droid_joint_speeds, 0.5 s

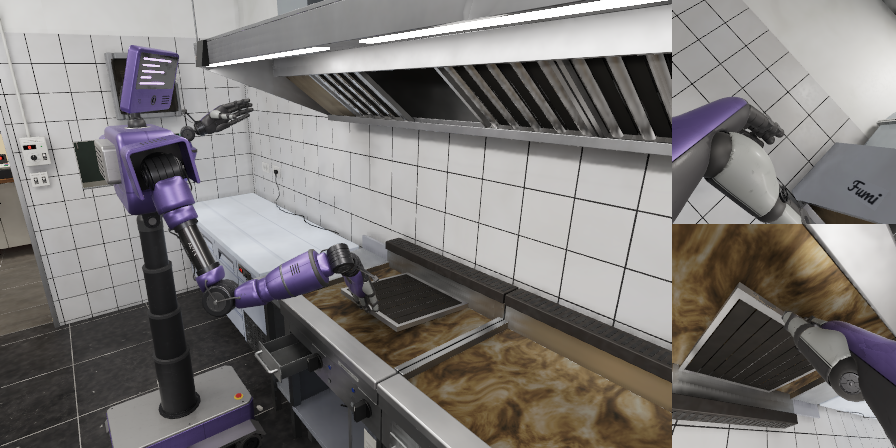R joints 9 22 35 94 -122 84 -23, 769 -729 1085, 98 16 -8, -14 39 -91, 55, tips 98 182 130, 52 254 166, 13 273 173, -31 254 171, -69 211 155. L joints 20 28 26 139 50 -53 82, 653 438 1713, 61 -77 16, -70 -63 -34, 168, tips 26 18 216, 37 -182 218, 7 -183 219, -22 -184 213, -49 -181 180. Torso joints 715. Camera -252 -1957 1845, 51 80 -32, 84 -55 -3

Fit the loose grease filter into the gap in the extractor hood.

[-0.17, -0.11, 0.21, 0.21, 0.30, -0.15, -0.40, 0.79, 0.000, 0.000, 0.000, -0.009, -0.004, 0.004, -0.011, -0.012, 0.008, 0.000, 0.000, 0.000, 0.000, 0.000, 0.000, 0.01, 0.00, 0.00, 0.00, 0.00, 0.00, 0.00, 0.00, 0.000, 0.000, 0.000, 0.000, 0.000, 0.000, 0.000, 0.000, 0.000, 0.000, 0.000, 0.000, 0.000, 0.000, 0.000, -0.003]
